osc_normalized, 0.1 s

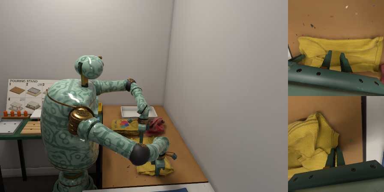R 487 -175 13, 0 10 -100, -1 -100 -10, 6. L 423 32 107, -3 -11 -99, 24 96 -12, 26. Base. Camera 164 -1227 878, 19 92 -34, 98 -17 7

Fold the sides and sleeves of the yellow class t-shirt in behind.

[-0.001, 0.004, 0.000, 0.016, -0.001, 0.001, 0.94, 0.000, 0.000, 0.000, 0.000, 0.000, 0.000, 0.52, 0.000, 0.000, 0.000]
